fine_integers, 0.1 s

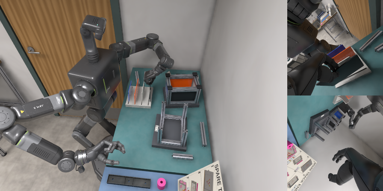R 299 -399 1130, 100 -4 0, 4 100 -1, 43, tips 15 17 124, 24 75 125, 6 76 125, -10 40 66, -22 39 59. L 239 241 1015, -3 -1 -100, 96 26 -3, 0, tips 15 -39 125, 24 -53 125, 6 -52 126, -9 -40 59, -21 -40 53. Base. Camera 550 -736 1904, -25 67 -70, 95 32 -3
29938,-39935,113028,181,15724,-402,4335,1525,1746,12432,2410,7540,12532,600,7621,12549,-985,3997,6626,-2155,3921,5906,23931,24126,101479,-18972,-24836,415,0,1526,-3885,12464,2413,-5302,12513,605,-5233,12589,-945,-3973,5851,-2103,-3950,5324,0,0,0

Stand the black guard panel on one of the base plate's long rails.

29926,-39933,113030,182,15744,-401,4347,1453,1711,12435,2407,7543,12530,597,7624,12546,-994,3998,6597,-2135,3922,5910,25322,22877,106656,-15825,-26999,428,0,1708,-5694,11761,2221,-4560,12218,527,-4230,12081,-1045,-4073,5651,-2103,-4050,5124,-7,2,-3
